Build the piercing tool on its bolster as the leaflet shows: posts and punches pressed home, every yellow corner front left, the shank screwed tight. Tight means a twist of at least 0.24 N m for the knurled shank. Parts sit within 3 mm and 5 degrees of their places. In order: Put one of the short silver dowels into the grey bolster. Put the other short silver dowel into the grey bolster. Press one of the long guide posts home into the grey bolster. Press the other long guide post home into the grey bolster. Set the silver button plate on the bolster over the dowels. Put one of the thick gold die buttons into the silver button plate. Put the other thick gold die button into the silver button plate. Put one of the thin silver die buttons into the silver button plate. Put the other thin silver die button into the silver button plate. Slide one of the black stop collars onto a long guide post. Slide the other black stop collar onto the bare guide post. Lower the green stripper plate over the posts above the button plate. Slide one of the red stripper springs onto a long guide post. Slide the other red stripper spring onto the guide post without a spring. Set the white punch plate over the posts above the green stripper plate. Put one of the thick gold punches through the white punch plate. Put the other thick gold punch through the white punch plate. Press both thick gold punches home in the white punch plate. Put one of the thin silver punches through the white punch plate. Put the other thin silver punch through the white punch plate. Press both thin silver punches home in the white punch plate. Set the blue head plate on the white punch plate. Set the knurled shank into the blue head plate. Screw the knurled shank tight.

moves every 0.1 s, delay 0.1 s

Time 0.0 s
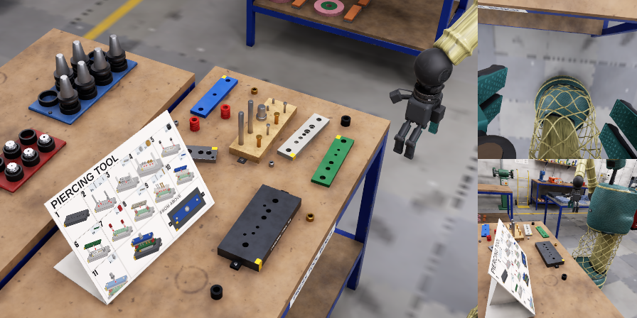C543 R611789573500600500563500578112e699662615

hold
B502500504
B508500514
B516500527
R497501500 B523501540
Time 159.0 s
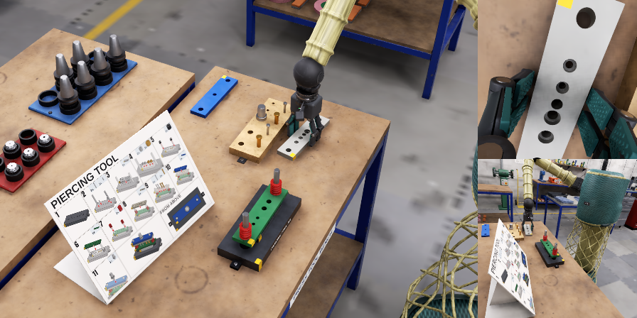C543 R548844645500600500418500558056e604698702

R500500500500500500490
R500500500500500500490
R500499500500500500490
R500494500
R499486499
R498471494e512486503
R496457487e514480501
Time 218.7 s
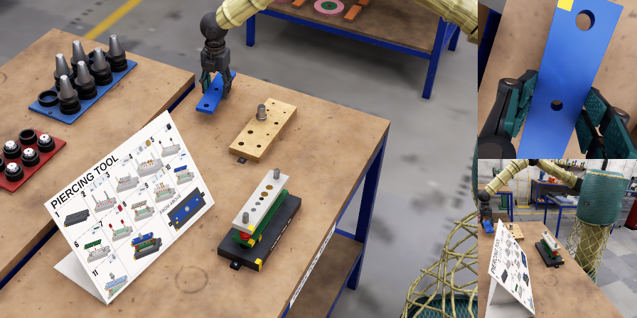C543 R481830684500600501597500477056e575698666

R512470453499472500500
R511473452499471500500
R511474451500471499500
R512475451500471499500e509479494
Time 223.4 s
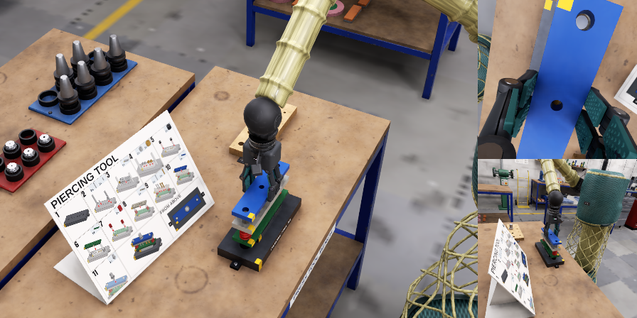C543 R513808552500600500411500546056e571682632

R501501500
R501501500
R501501500
R501501500
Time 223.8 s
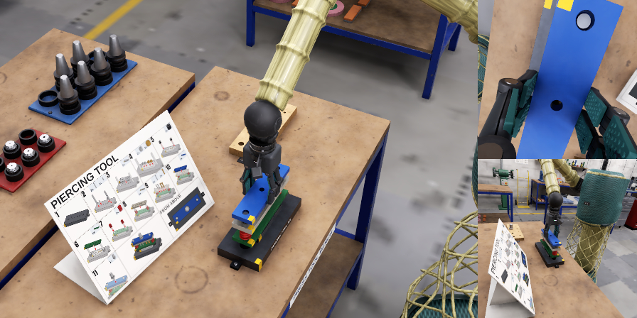C543 R513810552500600500411500546056e570684632

R501501500e498505501
R501501500e498505502
R501502500e498504500
R501501500e498502498
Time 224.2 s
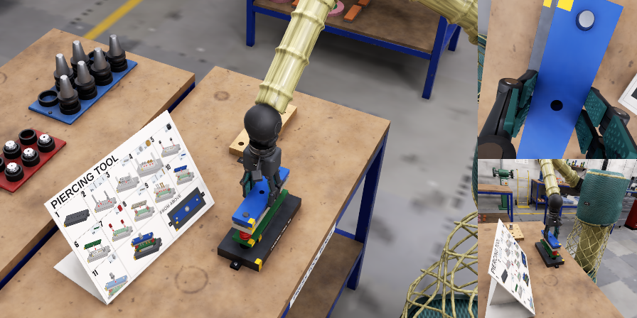C543 R513812552500600500411500546056e569685632

R501501500e499502498
R500499500e499501498
R501498500e499501499
Re499500499
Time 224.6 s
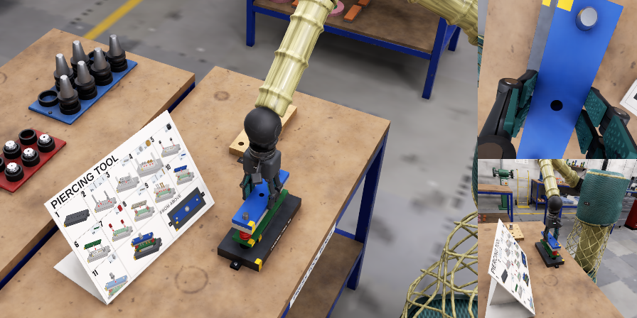C543 R513814552500600500411500546056e569686632

hold
hold
R501497500500500500513
R501500500
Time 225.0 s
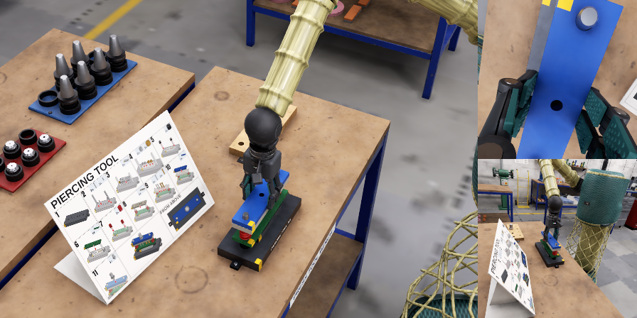C543 R513814552500600500411500546056e569686631

R501501500
R500501500500500499500
hold
R500494500
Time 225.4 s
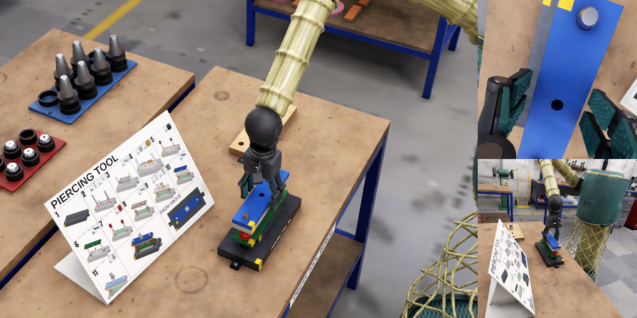C543 R513814552500600500411500546069e568686631

R501487501
R501480505500498500500
R501478513500496500500
R501479530500492500500
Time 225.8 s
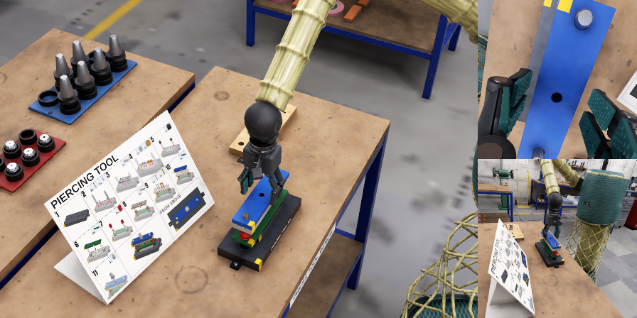C543 R513809553500600500411500545069e570683633

R501483546500488500500e516496545
R501488558500485499500e518502555
R502492563500483499500e520504557
R502496565500482500500e522506556
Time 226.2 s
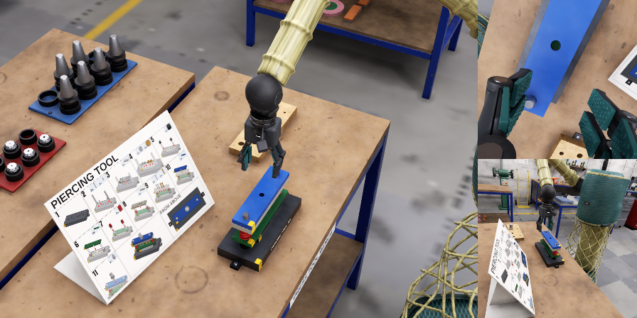C543 R514802575500600500404500527069e579682657

R502499565500482500500e523509553
R502502565500482499500e523512550
R502504565501482499500e524513548
R502507565501482500500e525515546
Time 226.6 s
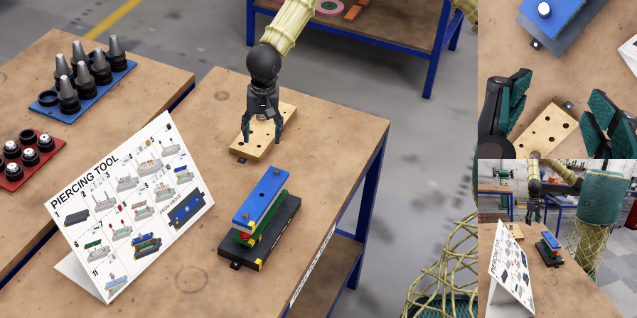C543 R514801603500600499400500499069e590687680

R502508564500483500500e526516543
R502510564500483500500e526518540
R502512563501483500500e525520537
R502517562501483500500e524521534
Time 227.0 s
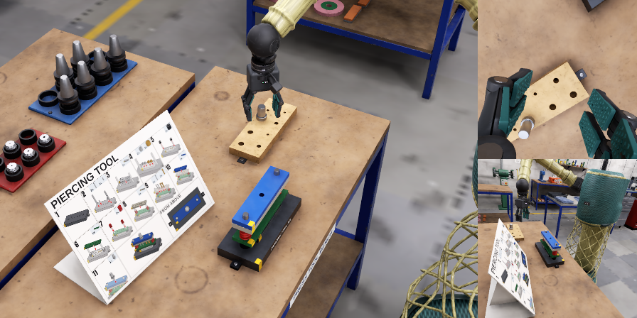C543 R515805631500600499404500473069e601695698

R502520561501483500500e522522530
R502524556500484500500e519522526
R502527548500487500500e514523521
R501531528501493500500
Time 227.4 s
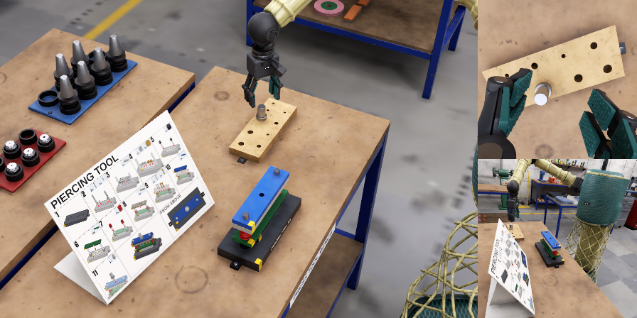C543 R516815657500600499413500450069e610705710

R500533509
R500529498
R500525497
R501518499
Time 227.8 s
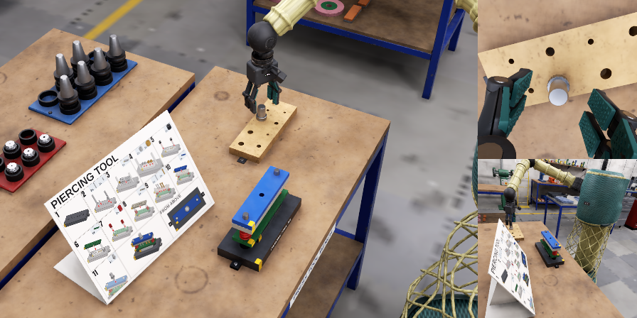C543 R516828661501600500415500447069e606710709

R500511500e498507501
R500504499
hold
hold
